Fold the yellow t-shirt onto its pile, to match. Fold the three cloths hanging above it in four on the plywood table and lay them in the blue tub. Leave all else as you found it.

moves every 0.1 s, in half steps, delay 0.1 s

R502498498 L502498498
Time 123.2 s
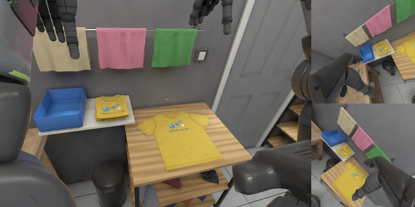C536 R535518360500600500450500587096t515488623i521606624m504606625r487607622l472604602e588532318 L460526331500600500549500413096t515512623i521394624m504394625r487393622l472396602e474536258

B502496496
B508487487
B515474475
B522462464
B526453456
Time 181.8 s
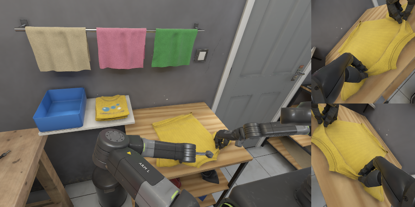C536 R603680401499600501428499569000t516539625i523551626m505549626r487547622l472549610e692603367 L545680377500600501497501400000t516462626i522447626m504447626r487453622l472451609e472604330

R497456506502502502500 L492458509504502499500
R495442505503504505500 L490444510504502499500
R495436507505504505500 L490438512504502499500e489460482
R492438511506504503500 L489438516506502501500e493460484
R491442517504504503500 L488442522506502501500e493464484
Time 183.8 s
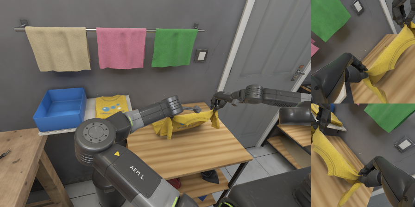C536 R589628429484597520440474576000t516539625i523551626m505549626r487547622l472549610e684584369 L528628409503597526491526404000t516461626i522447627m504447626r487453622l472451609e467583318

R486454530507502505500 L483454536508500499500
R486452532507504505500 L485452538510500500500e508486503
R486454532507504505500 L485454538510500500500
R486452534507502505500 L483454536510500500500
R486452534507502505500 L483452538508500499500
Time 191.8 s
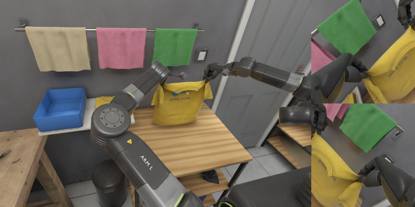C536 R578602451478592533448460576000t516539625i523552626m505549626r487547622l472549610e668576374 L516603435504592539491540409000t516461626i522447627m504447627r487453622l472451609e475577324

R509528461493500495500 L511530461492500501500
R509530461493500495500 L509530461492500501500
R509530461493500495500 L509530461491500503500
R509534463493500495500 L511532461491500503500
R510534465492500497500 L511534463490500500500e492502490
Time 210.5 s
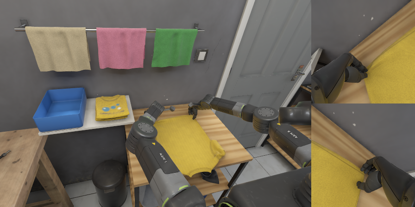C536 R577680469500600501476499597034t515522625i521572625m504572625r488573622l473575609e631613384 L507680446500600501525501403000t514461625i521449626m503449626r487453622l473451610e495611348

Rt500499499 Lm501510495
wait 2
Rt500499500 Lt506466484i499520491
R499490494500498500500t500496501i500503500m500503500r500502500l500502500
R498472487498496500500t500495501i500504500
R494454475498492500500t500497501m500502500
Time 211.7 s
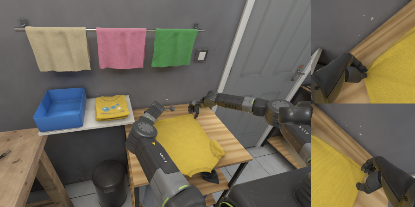C536 R574669456500600500464500593041t515519625i521575625m504574625r488575622l472576609e643602385 L507680446500600501525501403000t513460625i522449626m503449626r487453622l473451610e495611348

R476482410498486500500
R473486412498486500500
R473488412500486500500e511478496
R471490411500486500500e505480497
R469488413498488500500e496480497
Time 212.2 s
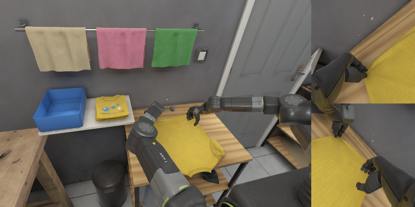C536 R567664433500600500452500588040t515519625i521574625m504574625r488575622l472576609e650594383 L507680446500600501525501403000t513460625i522449626m503449626r487453622l473451610e495611348

R467492415498488500500
R463492414498488500500
R458496415500486500500
R452498418500486500500
R449500424500488500500e457492500
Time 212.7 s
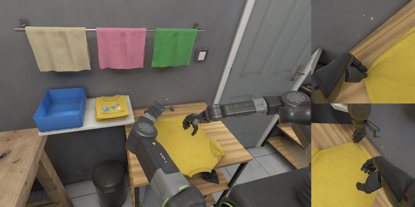C536 R557663409500600501441499581040t515519625i521574625m504574625r488575622l472576609e646591383 L507680446500600501525501403000t513460625i522449626m503449626r487453622l473451610e495611348

R444502427498488500500
R442504428498488500500
R439510432500488500500
R437510434500488502500e436506494
R434514435500488502500
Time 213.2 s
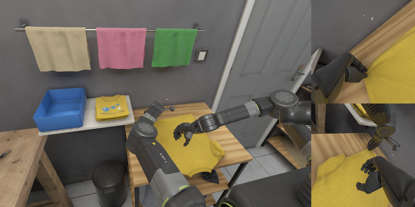C536 R543664392500600500433500575040t515519625i521574625m504574625r488575622l472576609e635591383 L507680446500600501525501403000t513460625i522449626m503449626r487453622l473451610e495611348

R436516440500490500500
R435526442500492500500
R438534450
R448542460e445554490
R468542476e470566497
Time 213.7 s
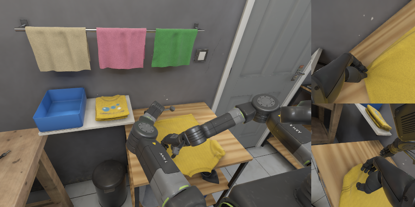C536 R526670377500600500428500569040t515519625i521574625m504574625r488575622l472576609e616596380 L507680446500600501525501403000t513460625i522449626m503449626r487453622l473451610e496611348

R486532489e490554500
R496512497
hold
hold
hold
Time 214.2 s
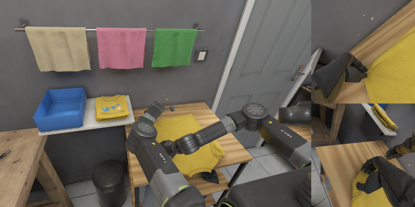C536 R521677374500600500428500569040t515519625i521574625m504574625r488575622l472576609e612606379 L507680446500600501525501403000t513460625i522449626m503449626r487453622l473451610e495611348

R504504499e504512501
R507508497e506522501
R507510497e511528504
R507508497502498502500e509526504
R505504497e506516501
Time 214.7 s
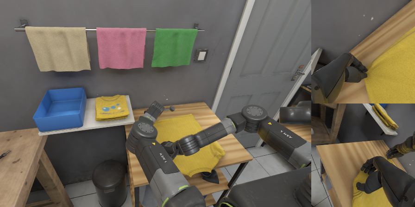C536 R521679373500600500428500569040t515519625i521574625m504574625r488575622l472576609e613610380 L507680446500600501525501403000t513460625i522449626m503449626r487453622l473451610e495611348

R502500498
hold
hold
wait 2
R502502498
hold
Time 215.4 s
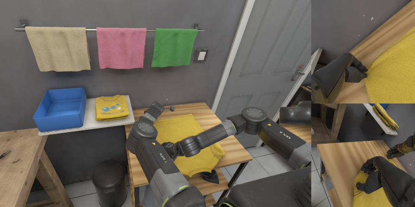C536 R522679373499600500427499568040t515519625i521574625m504574625r488575622l472576609e614612380 L507680446500600501525501403000t513460625i522449626m503449626r487453622l473451610e495611348

R502504498
hold
Rr499500500
hold
Rr499501500
hold
Rt500501500
R500502500r501500500
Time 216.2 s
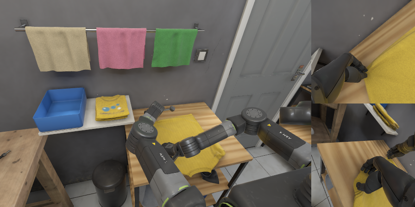C536 R522680373499600501427499568040t515519625i521574625m504574625r487575622l472576609e614612380 L507680446500600501525501403000t513460625i522449626m503449626r487453622l473451610e495611348

hold
hold
hold
R502502498t500500499m500501500
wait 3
Ri500499500r500499500l500498500
Rt500504501i500495500m500496501r500495500l500495500
Rl500495500
Ri500495500r500495500l500495500
Rt500505500i500495500m500495500r500495500l500495500
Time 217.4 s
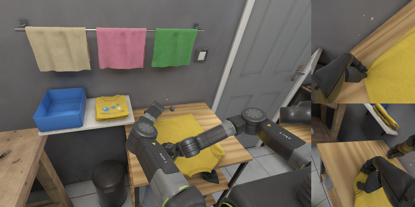C536 R522680373499600501427499568033t515522625i521569625m504571625r488570622l472571609e614612380 L507680446500600501525501403000t513460625i522449626m503449626r487453622l473451610e496611348

Rt500505500m500495500r500495500l500495500
Rt500505500i500495500m500495500r500495500l500495500
Rt500505500i500495500m500495500r500495500l500495500
Rt500505500i500495500m500495500r500495500l500495500
R502504498t500506500i500495500m500495500r500495500l500495500
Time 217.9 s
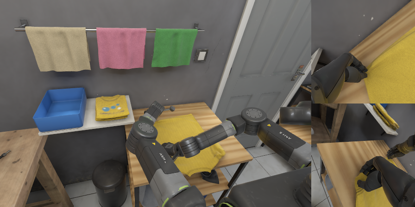C536 R522680373499600501427499568021t515527625i521563625m504565625r488564622l472564609e614612380 L507680446500600501525501403000t513460625i522449626m503449626r487453622l473451610e496611348

Rt500506500i500495500m500495500r500495500l500495500
R502502498t500506500i500495500m500495500r500495500l500495500
Rt500507499i500494500m500495500r500494500l500495500
R502502498t500508499i500494500m500495500r500494500l500495500
Rt500508499i500494499m500495500r500494499l501495500
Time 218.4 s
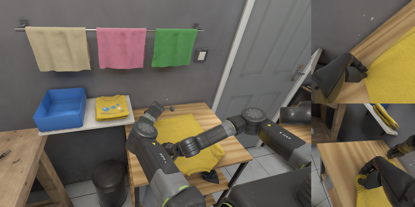C536 R522680373499600501427499568008t514534625i521555626m504558625r488556622l472555609e614612380 L507680446500600501525501403000t513460625i522449626m503449626r487453622l473451610e496611348

Ri500493499m500495500r500493499l501495500
Rt501502499i500493498m500494499r500493499l501495500
Ri499492498m500494499
Ri499497499m501493499r500495499l500498500
hold
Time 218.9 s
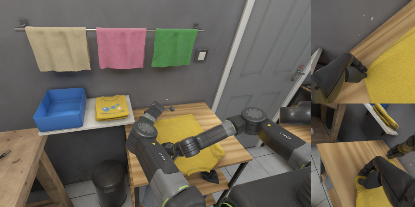C536 R522680373499600501427499568006t515531625i522551626m504553626r487550622l473549609e614612380 L507680446500600501525501403000t513460625i522449626m503449626r487453622l473451610e496611348

R503502496
Rt501515496i499493497m500497498
Rt503526491i499488495m500495496
Rt504536485i498483492m500492495
hold
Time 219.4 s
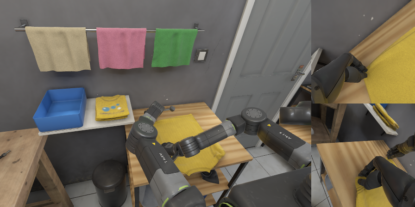C536 R522680373499600501427499568003t514532625i522548625m503552625r487549622l472549609e614612380 L507680446500600501525501403000t513460625i522449626m503449626r487453622l473451610e495611348

Rm501491496
Rt504535485i497482492
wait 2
Rm501490495
hold
Ri497481491
hold
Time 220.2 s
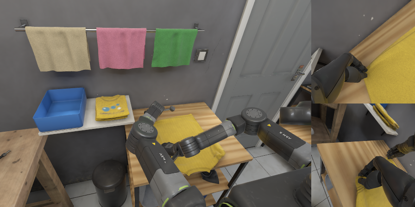C536 R522680373499600501427499568003t514533625i522550625m502551625r487549622l472549609e614612380 L507680446500600501525501403000t513460625i522449626m503449626r487453622l473451610e495611348

Rt505535485
hold
R502504498
hold
R502502498
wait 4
R504496499500502500500e502508500 L502500498
R504490499e504512501 L504494499500500502500
R506480499498502498500e508514501 L506488499502498502500
R508472499 L508480499
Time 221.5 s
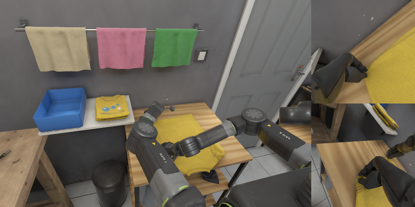C536 R522679373499600501428499569002t514533625i522550626m502551625r487549622l472549609e615614380 L507680446500600501525501403000t513460625i522449626m503449626r487453622l473451610e496610348

R510468500 L508476499504500503500
R512468502 L510474500
R514470502 L512476500504500501500
R516472503 L514478501504500501500
R520476504 L514482501504500501500
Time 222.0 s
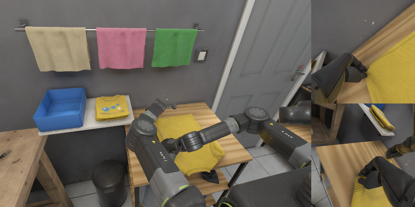C536 R524672374500600500428500569002t514533625i522550625m502551625r487549622l472549609e617611381 L509675447499600503525503403000t513460625i522449626m503449626r487453622l473451610e495607348

R522478504 L516482501504500501500
R520482502 L514486502
R516486501 L512490502502500502500
L506494499502500500500
hold
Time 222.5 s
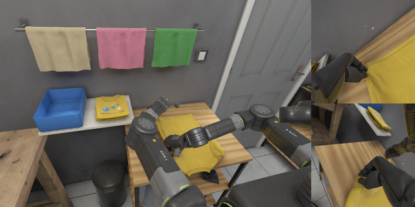C536 R528668375500600500428500569002t514533625i522550625m502551625r487549622l472549609e622609382 L512672448498600506525506403000t513460625i522449626m503449626r487453622l473451610e495605348

hold
hold
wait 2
R502496498 L504498499
R504496499
hold
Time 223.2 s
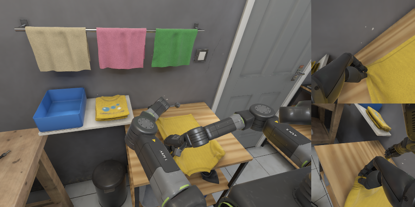C536 R529667375500600500428500569002t514533625i522550625m502551625r487549622l472549609e622608382 L512672448498600506525507403000t513460625i522449626m503449626r487453622l473451610e495605348

hold
hold
R506496501 L506494499
R514492502 L512492500502500502500
R521488506 L520488502504500503500
R527486507 L524488502
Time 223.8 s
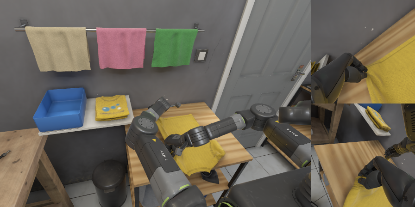C536 R530667375500600500428500569002t514533625i522550625m502551625r487549622l472549609e623608383 L513671448498600507525507404000t513460625i522449626m503449626r487453622l473451610e496605348

R529486507 L526486505504500501500
R531488510e528488505 L524488504504500501500
R531490508 L526492505504500501500
R531492508 L526494503504500501500
R531496508 L528496503506500501500e517496509
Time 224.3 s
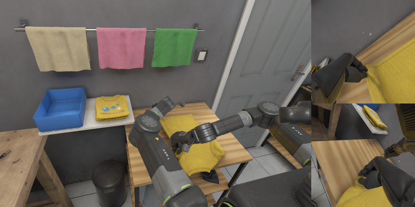C536 R537664378500600500428500569002t514533625i522550626m502551625r487549622l472549609e631606384 L519669449497599510525510404000t513460625i522449626m503449626r487453622l473451610e498604349

R531498506 L526498503
R531502506 L526500505504500501500
R531504506 L526502505506500501500
R531506506 L526506503
R531508506 L524506502504500503500
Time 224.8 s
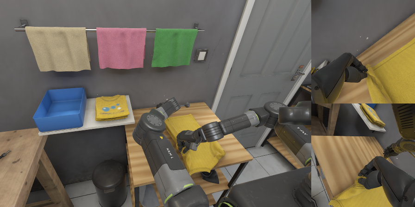C536 R546665380500600500428500569002t514533625i522550626m502551625r487549622l472549609e641606385 L526669451496599514525515404000t513460625i522449626m503449626r487453622l473451610e503604351

R530510505 L524506504504500501500
R528510505e527500499 L524508504504500501500
R528512505 L522510504
R526514505 L520510504
R526520503 L518512501
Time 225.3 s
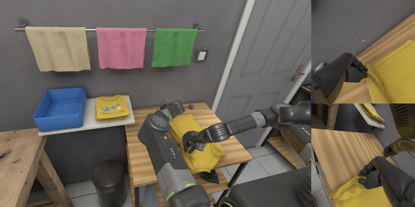C536 R553668382500600500428500569002t514533625i522550626m502551625r487549622l472549609e648608385 L532672453495599516525517405000t513460625i522449626m503449626r487453622l473451610e507606353

R522522502 L518514501
R520522504 L516516503
R518522503 L514516502
R514520501 L512514500
R508514499 L506508499
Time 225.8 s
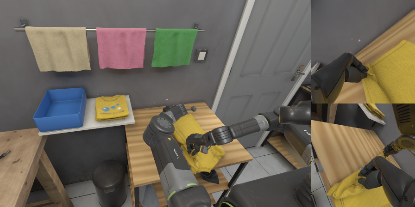C536 R558674384500600500428500569002t514533625i522550626m502551625r487549622l472549609e653612384 L537677454495599516525517405000t513460625i522449626m503449626r487453622l473451610e511610354

R504506499 L502504498
hold
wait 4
R498498498 L498498498
hold
R498498498
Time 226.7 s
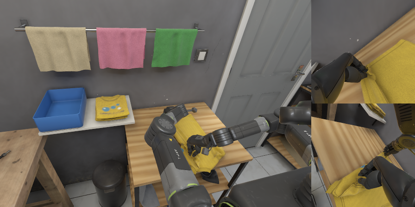C536 R559676384500600500428500569002t514533625i522550626m502551625r487549622l472549609e653612384 L537678454495599516525517405000t513460625i522449626m503449626r487453622l473451610e512610354

L498498498
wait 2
R498494498497502504500 L498494498499502504500
R498490498492506509500 L496492497499504508500
R498486500487508514500 L496486497498504514500
R496484499485510518500 L494484497495506517500
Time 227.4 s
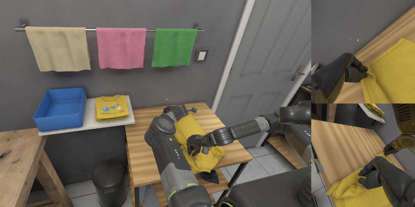C536 R559675384497600497429500570002t514533625i522550626m502551625r487549622l472549609e654613384 L536677454493599516523517404000t513460625i522449626m503449626r487453622l473451610e512610354

R496482499484510521500e527508495 L494480497494506521500e520486504
R494484497484510521500 L491484494496506522500e517484505
R494484497486510522500 L491484494496506522500
R492484497486510522500t505535485 L491484494496506522500
R492486497486510522500 L491486496496506522500
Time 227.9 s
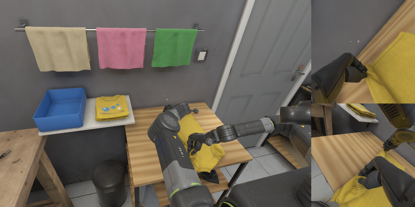C536 R557671383479597485436498576002t514533625i522550626m502551626r487549622l472549609e661616382 L534674453476596512515516403000t513460625i522449626m503449626r487453622l473451610e515606355

R492486497486510522500 L489488496496506522500e506506501
R492488497486510524500m503490495 L489488494498506522500e506504503
R491490496487510524500 L487490494498506522500e508502503
R491488496488510522500t505535485r502494497 L487486494498506524500e510498502
R491490494488510522500 L487490494498506524500e508506501
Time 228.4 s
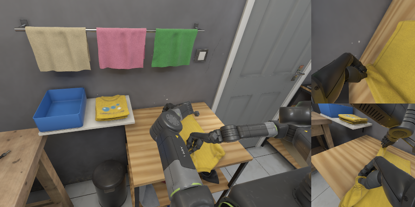C536 R553667383456586476444495583002t514533625i522550625m504552626r487550623l472549609e668624379 L530670452456589511506515401000t513460625i522449626m503449626r487453622l473451610e517605356

R491490496487508524500 L487490494500506524500e504510503
R489492494489508525500 L485492493500506524500e504506503
R487492494489510525500 L483492493499506526500e500510500
R487492494489510525500 L483492493499506526500e500514500
R487494494489508525500 L481494492499506526500
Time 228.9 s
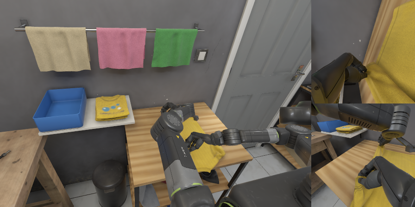C536 R550665382436572472452493588002t514534625i522550626m504552626r487549622l473549609e672633374 L526668451438577513497514401000t513460625i522449626m503449626r487453622l473451610e517607356

R485494493491508525500 L481494492501506527500
R485496493491508525500 L483494493501506527500e498508500
R485496493492508523500 L483494493502506525500e494516499
R487496494492508519500 L483496493502504521500e492518499
R489496494496506513500 L487496494503502517500e494516497
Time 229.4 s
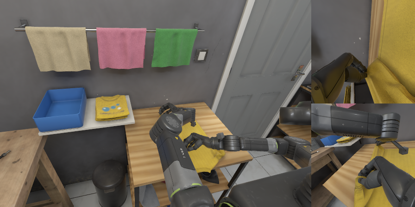C536 R546663381421554471460490591002t514534625i522550626m504552626r487549622l473549609e672646368 L521666450423561517489513401000t513460625i522449626m502449626r487453622l473451610e516609355

L492500497e498512498
R497498495499502504500 L496496499e500502498
R499498496
R499498496500500500500 L498498498500502500500
hold
